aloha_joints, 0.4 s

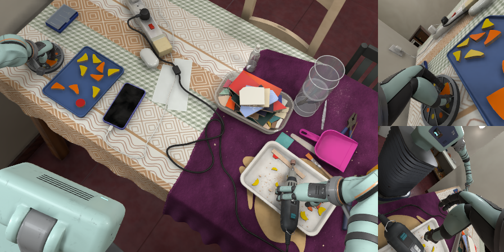R joints 101 69 -96 68 -61 104 40, 550 -275 171, 1 12 -99, -45 89 11, 61, tips 12 3 105, 18 76 105, 3 76 105. L joints 8 91 -17 92 77 -40 44, 487 567 22, 1 2 -100, -96 -26 -2, 8, tips 13 -24 105, 13 -52 106, 6 -37 57. Torso joints 170. Base. Camera 126 -202 1155, 38 23 -90, 63 -77 7
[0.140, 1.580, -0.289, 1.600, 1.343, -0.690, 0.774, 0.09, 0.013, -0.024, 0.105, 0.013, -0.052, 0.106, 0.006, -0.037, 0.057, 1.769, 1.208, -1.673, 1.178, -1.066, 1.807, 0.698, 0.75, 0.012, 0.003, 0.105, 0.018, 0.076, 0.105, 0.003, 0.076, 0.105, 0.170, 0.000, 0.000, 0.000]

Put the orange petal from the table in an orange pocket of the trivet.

[0.140, 1.580, -0.289, 1.600, 1.343, -0.690, 0.775, 0.14, 0.012, -0.022, 0.105, 0.013, -0.055, 0.106, 0.006, -0.037, 0.057, 1.769, 1.208, -1.673, 1.178, -1.066, 1.807, 0.699, 0.76, 0.012, 0.002, 0.105, 0.018, 0.077, 0.105, 0.004, 0.076, 0.105, 0.170, 0.000, 0.000, 0.000]
